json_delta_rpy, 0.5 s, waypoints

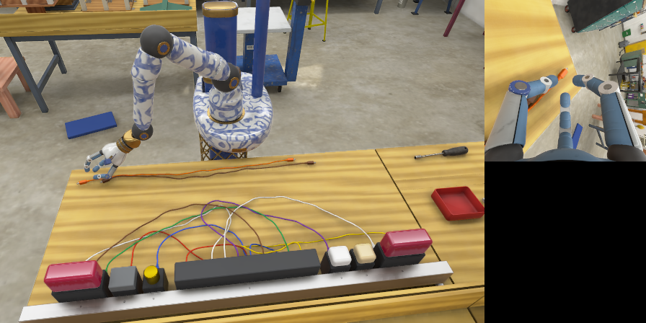R 288 -517 53, 20 -80 -57, -77 -48 41, 28, tips 0 -22 146, 19 11 147, -19 11 146. Base. Camera 1171 -90 962, -69 10 -72, 12 99 2

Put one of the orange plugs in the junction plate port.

{"arm": {"position": {"x": 4.4, "y": -29.3, "z": -16.2}, "thumb": {"thumb_x": 0.0, "thumb_y": -0.5, "thumb_z": -0.2}, "index": {"index_x": 0.1, "index_y": 0.1, "index_z": 0.0}, "middle": {"middle_x": -0.1, "middle_y": 0.0, "middle_z": -0.1}}, "base": {"forward": 0.1, "left": 0.0, "turn_left": 0.0}}
